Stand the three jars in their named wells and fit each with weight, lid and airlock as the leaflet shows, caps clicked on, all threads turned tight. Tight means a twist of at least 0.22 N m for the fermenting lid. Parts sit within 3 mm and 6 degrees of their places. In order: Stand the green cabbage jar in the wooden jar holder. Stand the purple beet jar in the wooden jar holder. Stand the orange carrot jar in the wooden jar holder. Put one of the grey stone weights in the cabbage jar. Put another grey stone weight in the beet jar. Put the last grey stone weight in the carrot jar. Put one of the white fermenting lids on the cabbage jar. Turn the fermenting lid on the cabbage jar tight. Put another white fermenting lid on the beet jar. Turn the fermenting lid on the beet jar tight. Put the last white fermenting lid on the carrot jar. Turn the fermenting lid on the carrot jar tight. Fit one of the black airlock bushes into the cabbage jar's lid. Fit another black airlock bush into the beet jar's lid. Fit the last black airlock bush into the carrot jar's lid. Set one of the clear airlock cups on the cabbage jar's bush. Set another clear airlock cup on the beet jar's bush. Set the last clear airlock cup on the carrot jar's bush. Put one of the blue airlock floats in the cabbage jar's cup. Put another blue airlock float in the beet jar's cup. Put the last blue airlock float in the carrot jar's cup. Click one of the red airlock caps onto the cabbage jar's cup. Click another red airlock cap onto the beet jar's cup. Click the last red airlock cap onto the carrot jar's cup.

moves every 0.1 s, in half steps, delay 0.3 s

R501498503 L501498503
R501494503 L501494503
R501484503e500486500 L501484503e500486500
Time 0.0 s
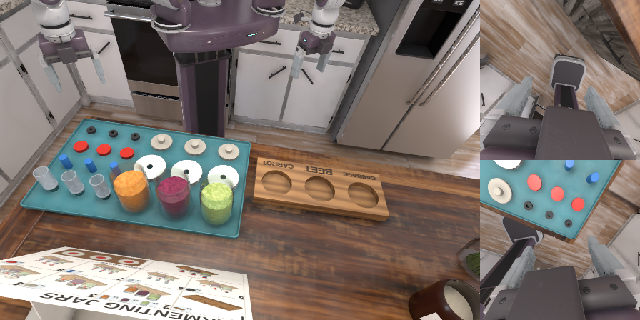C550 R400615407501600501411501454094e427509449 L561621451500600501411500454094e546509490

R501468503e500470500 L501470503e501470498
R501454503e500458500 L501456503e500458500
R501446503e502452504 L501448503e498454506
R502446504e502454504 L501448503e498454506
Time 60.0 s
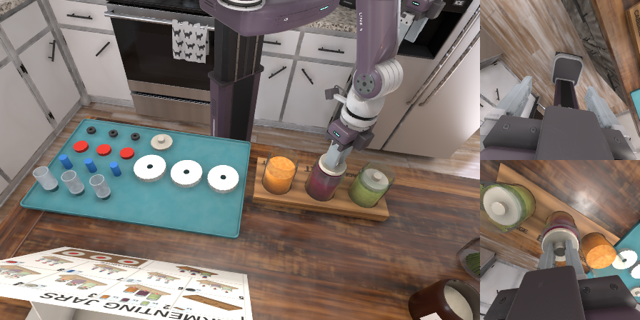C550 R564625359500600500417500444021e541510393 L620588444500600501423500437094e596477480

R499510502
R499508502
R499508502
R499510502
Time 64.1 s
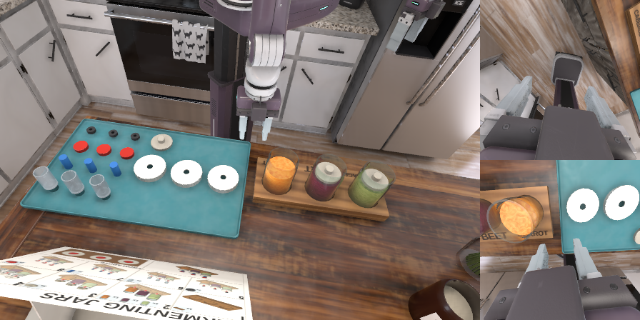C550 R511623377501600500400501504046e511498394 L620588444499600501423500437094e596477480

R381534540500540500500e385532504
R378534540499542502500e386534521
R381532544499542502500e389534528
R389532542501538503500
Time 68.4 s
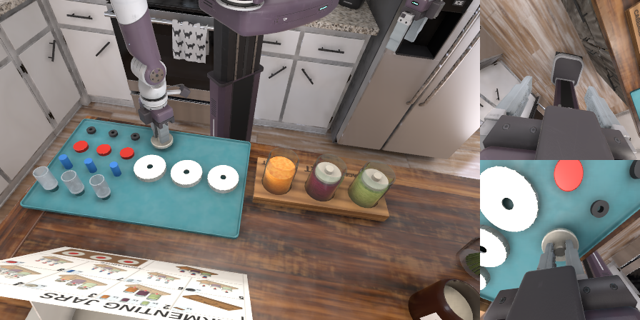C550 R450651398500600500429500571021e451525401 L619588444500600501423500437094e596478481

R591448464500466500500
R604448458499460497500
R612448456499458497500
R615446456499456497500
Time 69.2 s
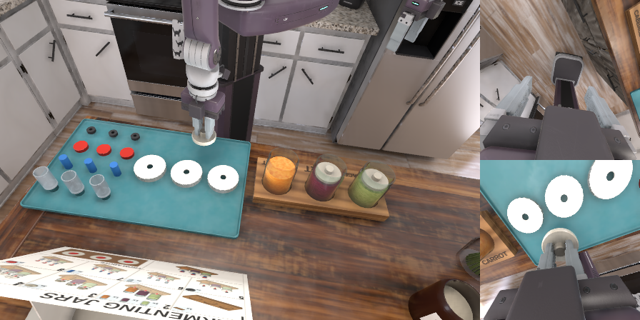C550 R485630383500600500405500531021e485504391 L620588443500600501423500437094e595478481

R617462457499456497500
R611474458499458497500
R602488461501462498500
R584498466501468498500
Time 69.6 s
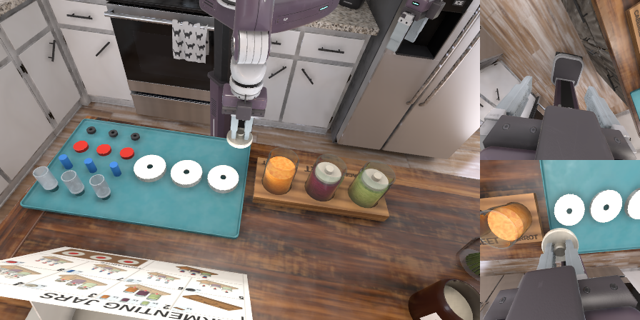C550 R506621375499600500400499503021e505496393 L620588443500600501423500437094e595478481

R566500472499474497500
R548504481498482499500
R531506489498488499500
R516506494498492499500
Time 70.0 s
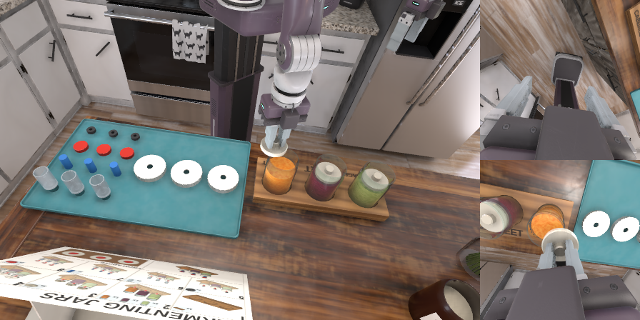C550 R528618365499600501403500474021e519497393 L620588443500600501423500437094e595478481

R506506499
hold
hold
hold
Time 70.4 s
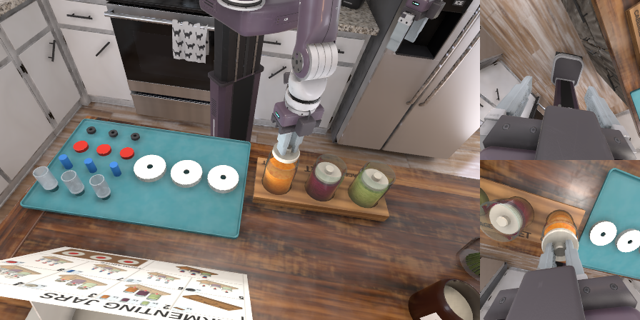C550 R534620363500600500406500466021e524499392 L620588444500600501423500437094e595478481

R501498503
hold
R499500502
R498504503
R498508503
R499510504
R499510504
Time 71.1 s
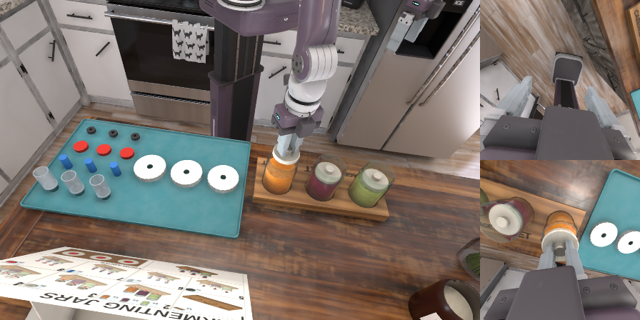C550 R534621363500600500406500466021e524500392 L620588443500600501423500437094e595478481

R499510504
R499508502
R499508502
R499510502
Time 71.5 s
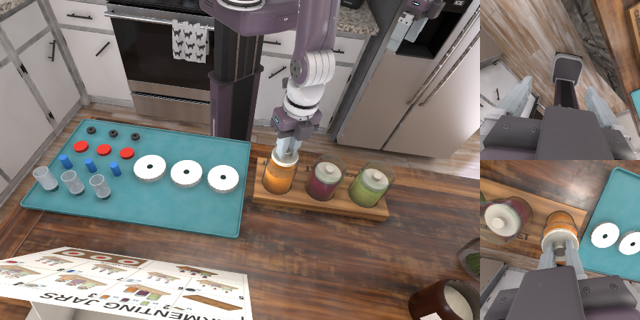C550 R534623363500600500406500466021e524502391 L620588443500600501423500437094e595478481

R501510503
R501508503
R501508503
R498510503
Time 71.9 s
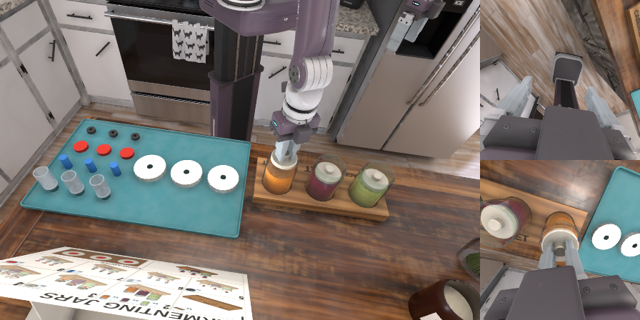C550 R534626363500600500406500466021e524504390 L620588443500600501423500437094e595478481

R498510503
R499508502
R501508503
R501510503
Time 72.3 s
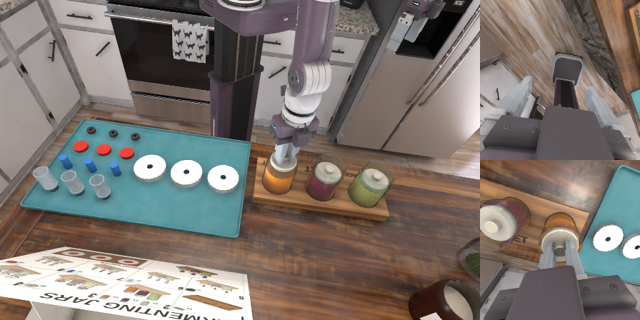C550 R534628363500600500406500466021e525506389 L620588443500600501423500437094e595478481

R501510503
R499508502
R499508502
R499508502
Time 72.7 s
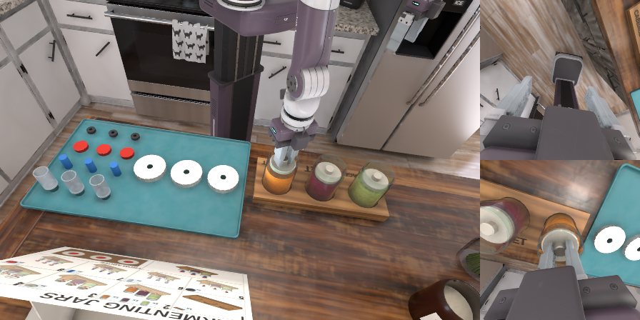C550 R534631363500600500406500466021e525508388 L620588443500600501423500437094e595478481

R499510504
R499508504
R501498503
hold
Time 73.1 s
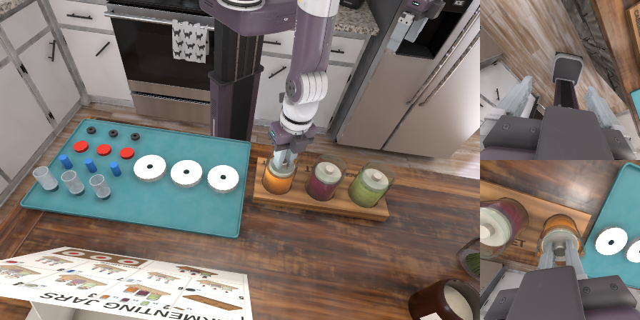C550 R534633363500600500406500466021e525510387 L620588443500600501423500437094e595478481

hold
hold
hold
hold
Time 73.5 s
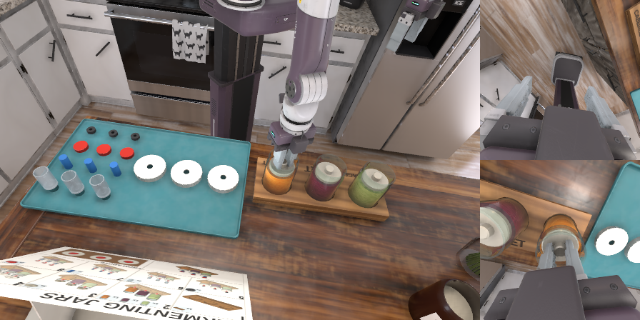C550 R534633363500600500406500466021e526511387 L620588444500600501423500437094e595478481

R499498502500500500510
R499498502500500500508
hold
R499492504
R499484504
R498470503
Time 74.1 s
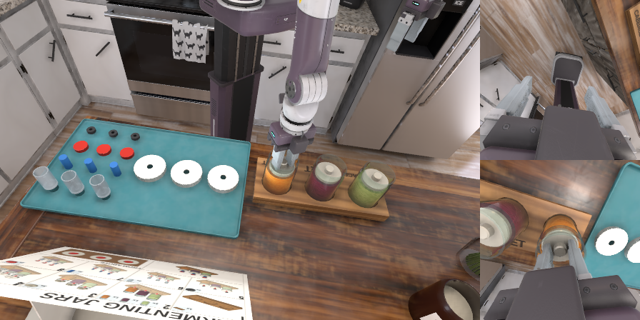C550 R534633363500600500406500466029e525511387 L620588443500600501423500437094e595478481

R496458502500500500540
R486456503500500500540
R473464504500498500540
R456474505500496500535
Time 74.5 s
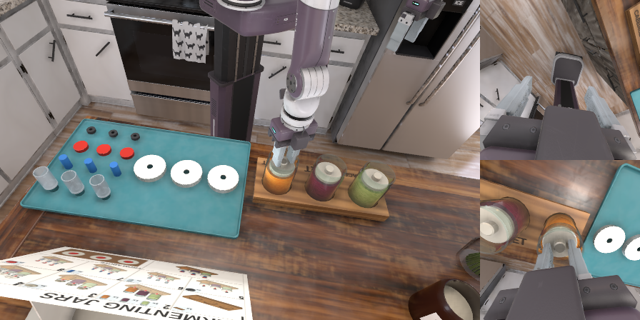C550 R534630363500600500406500466029e525508388 L620588443500600501423500437094e595478481

R438482507500496500500
R420486510500494500500
R405490510499492502500
R402504510501492503500
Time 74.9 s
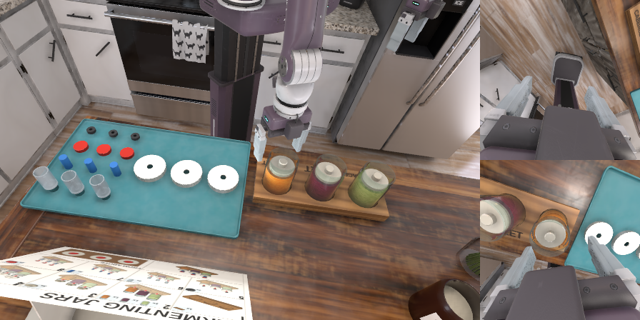C550 R527623364500600500407500464094e520501390 L620588444499600501423500437094e595478481

R408520509501492503500
R424540507501494503500
R441560507499496502500
R461572505499496502500
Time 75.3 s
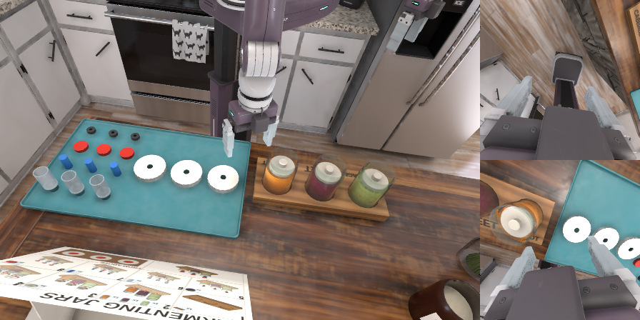C550 R508622365501600500409500459094e508499390 L620588444500600501423500437094e595478481

R478578505
R491574503
R498570503
R499556504
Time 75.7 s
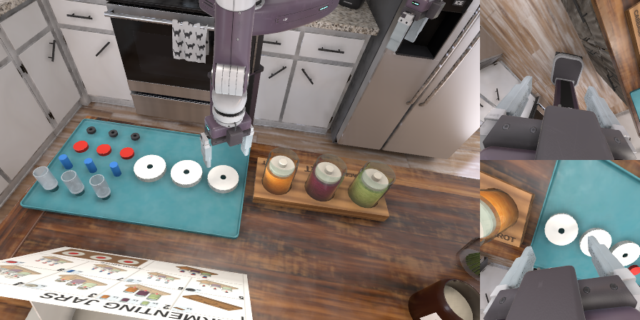C550 R497635366500600500410500456094e499508385 L620588443500600501423500437094e596478481

R501538503
R501518503
hold
hold
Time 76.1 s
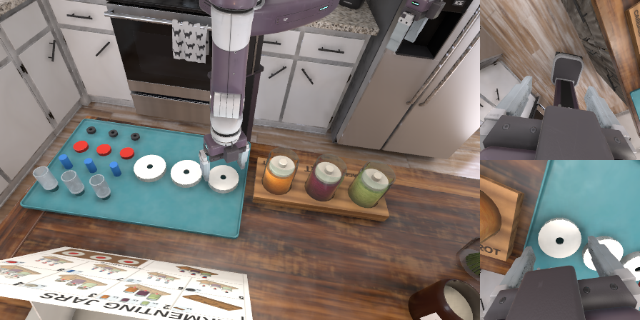C550 R497649366500600500410500456094e498522380 L620588443500600501423500437094e595478481

R501514503
R502530504
R501536506
R501530503
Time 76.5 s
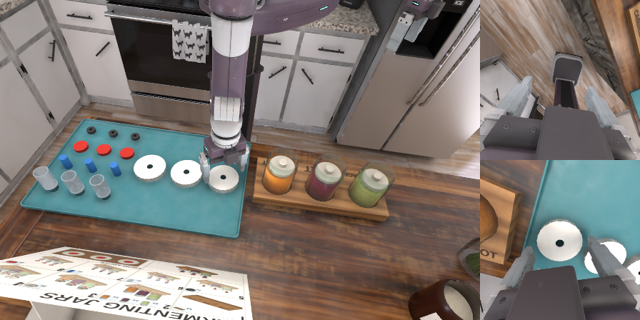C550 R497650366500600500410500456094e498524379 L620588443500600501423500437094e595478481

R501518503
hold
hold
R499496502500500500500
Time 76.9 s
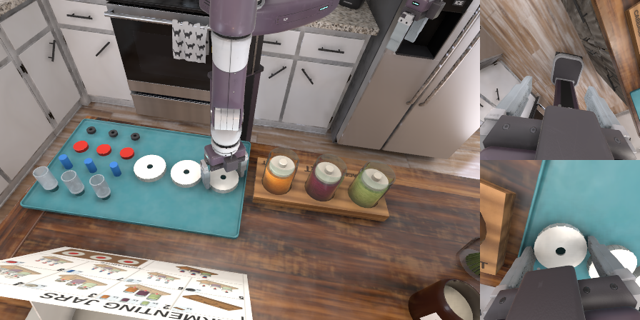C550 R497658366500600500410500456094e498531378 L620588443500600501423500437094e595478481

R499498502500500500483
hold
hold
hold
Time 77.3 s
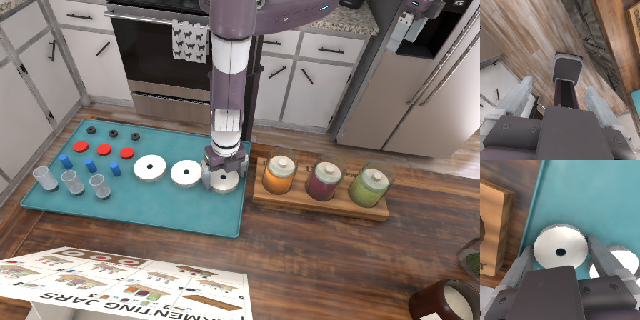C550 R497658366500600500410500456089e498532378 L620588444500600501423500437094e595478481

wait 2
R501488503
R501474503
R501452503
R499434504
R502420504500498500500
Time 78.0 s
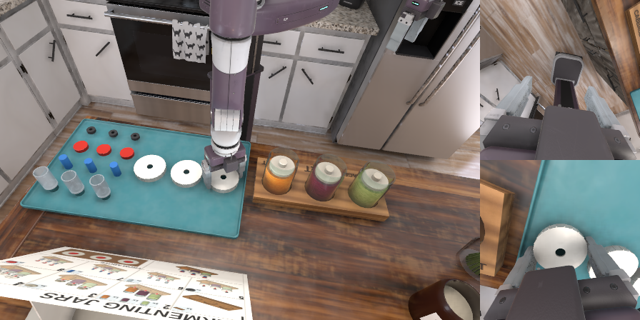C550 R497657366500600500410500456086e498531378 L620588443500600501423500437094e595478481

R506416502501494498500
R517416499503484499500
R532416499502472501500
R547418497500456500500
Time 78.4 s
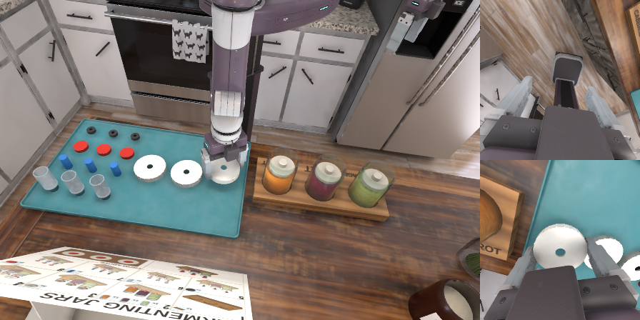C550 R497645367500600499410499456086e498519381 L620588443500600501423500437094e595478481

R564424497500442500500
R582440496502426501500
R595460493502414501500
R604478491501404498500
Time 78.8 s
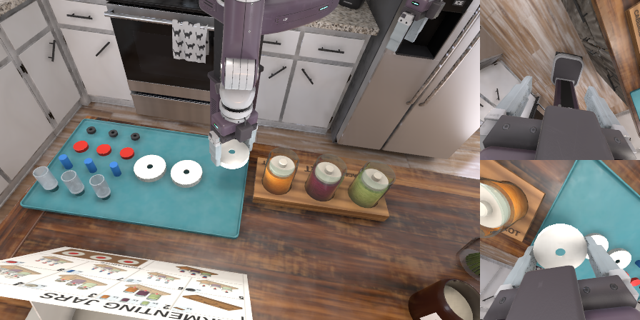C550 R503628366500600499421499439086e503504387 L620588443500600501423500437094e595478481

R609490490501398498500
R611494491501398498500
R611494491499398497500
R611494491499398497500
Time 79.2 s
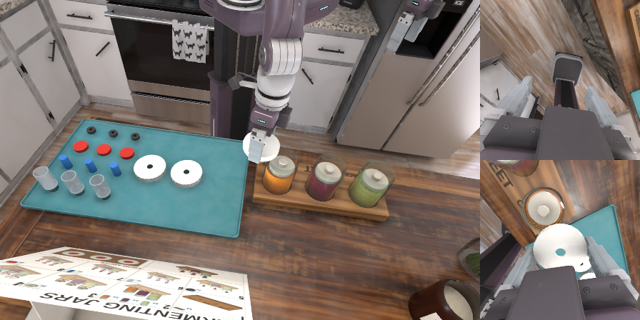C550 R521619364499600500468500405086e516498392 L620588444500600501423500437094e595478481

R611494491498398499500
R611494491498398499500
R612494489498396499500
R609494490501396498500
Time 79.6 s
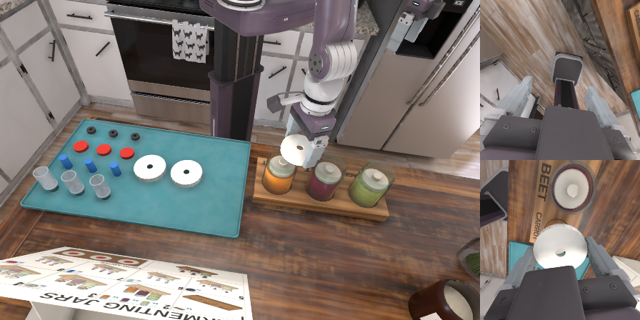C550 R544618361500600500540501408086e529501393 L620588443500600501423500437094e595478481

R608494492501398498500
R604494491499404497500
R594496492498414499500
R578496494498426499500
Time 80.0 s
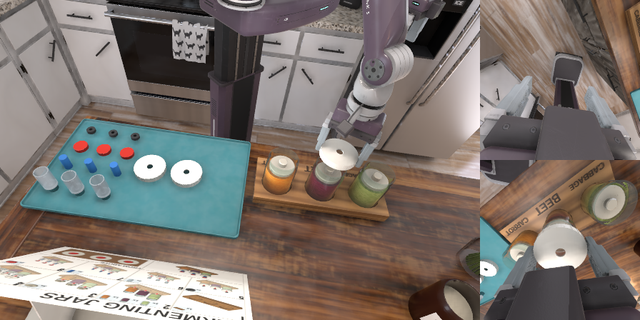C550 R564617359499600500587501451086e541506395 L620588444500600501423500437094e595478481

R563496495499440497500
R547498497499458497500
R530500498499472497500
R514504500498484499500
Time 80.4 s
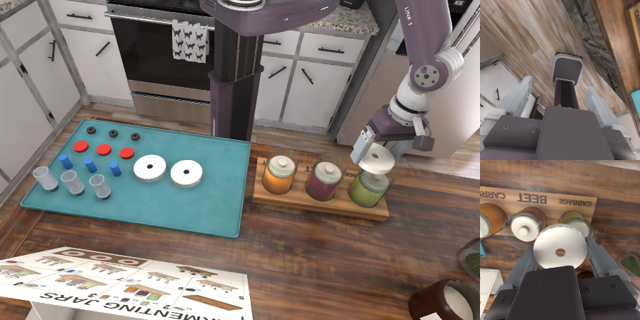C550 R586617356499600501598501520086e551515396 L620588444500600501423500437094e595478481

R504504501
R501504503
hold
hold
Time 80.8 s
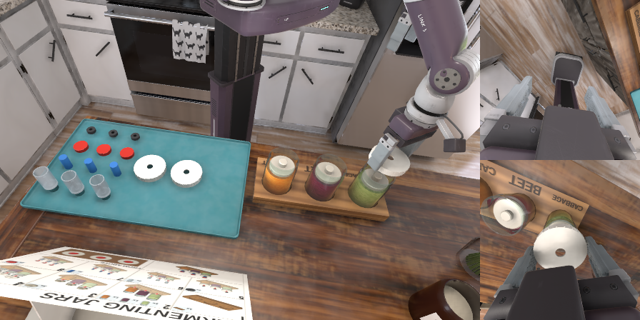C550 R593617356500600500591500542086e554519397 L620588444500600501423500437094e595478481

hold
hold
hold
R497498501
R494498501
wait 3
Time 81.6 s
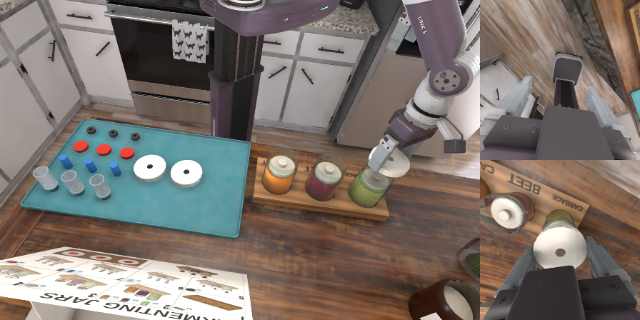C550 R593618356500600500590500543086e554520397 L620588444500600501423500437094e595478481

R499500502
R499504502
R498508503
R498510503
R498510503
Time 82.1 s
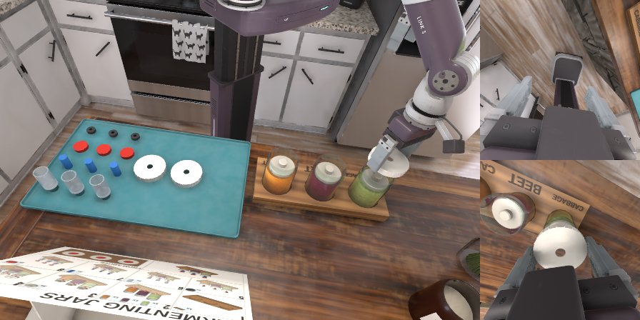C550 R593618356500600500590500543086e554520397 L620588444500600501423500437094e595478481

R499510502
R499510502
R499510502
R498508503
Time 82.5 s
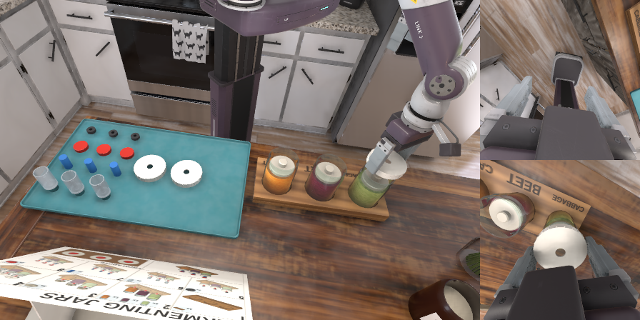C550 R593620356500600500590500543086e554521396 L620588444500600501423500437094e595478481

R496508502
R497510501
R499510502
R499510502
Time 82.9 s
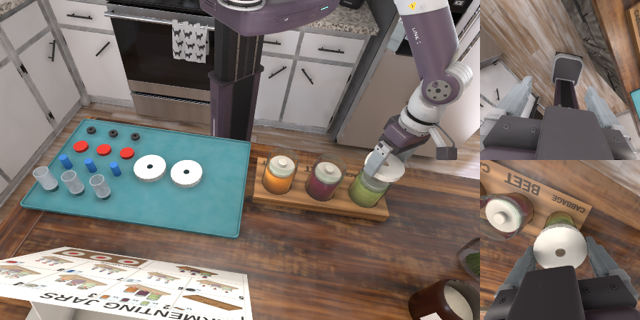C550 R593622356500600500590500543086e555523396 L620588444500600501423500437094e595478481

R498510503
R498510503
R499510502
R499510502
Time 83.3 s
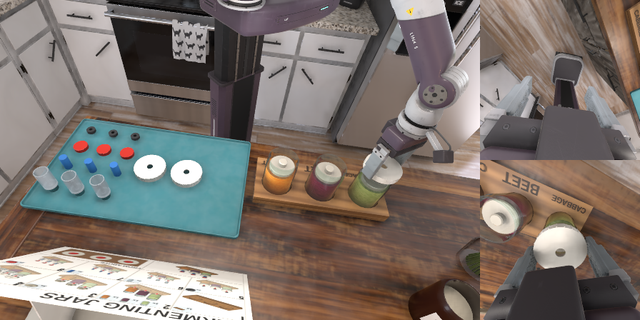C550 R593625356500600500590500543086e555525396 L620588444500600501423500437094e595478481

R499498502
hold
hold
hold
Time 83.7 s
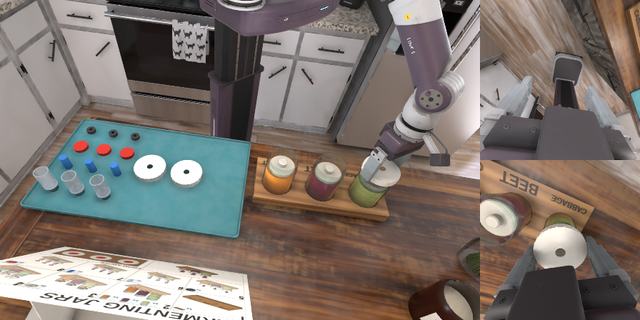C550 R593627356500600500590500543086e555527395 L620588444500600501423500437094e595478481

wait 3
R497496501
R498496499
R500500500
R499506502
